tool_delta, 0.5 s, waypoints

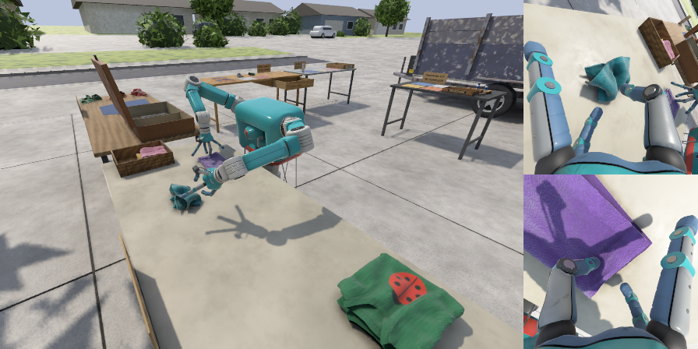R -323 609 1362, 5 100 -8, -52 10 85, 45, tips 0 -29 123, 95 0 109, 0 29 123, -96 0 108. L -244 509 827, -72 57 39, -48 -82 31, 40, tips 0 27 123, 95 0 110, 0 -27 123, -96 0 108. Base. Camera 640, 0 49 87, 100 1 0

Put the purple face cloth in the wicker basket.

R500501508500499498499t500500500i501500499m500499500r500500500 L516492505498508489500t500500500i502500498m500500500r500500500 B500500500
